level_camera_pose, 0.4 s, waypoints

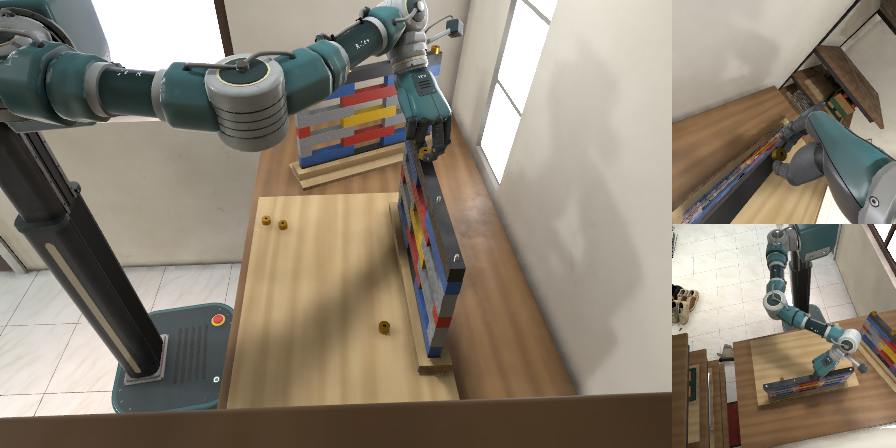R 153 444 650, 0 100 0, 39 0 -92, 18, tips 14 30 124, 24 63 125, 7 64 125, -10 41 56, -22 42 51. Base. Camera 743, -1 70 72, 100 2 0
R538611413500600500539500408018t500500500i500500500m500500500r500500500l500500500 B500500500

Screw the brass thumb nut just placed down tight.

R538611412499600500595501470022t500498500i500501500m500502501r500499502l500499502
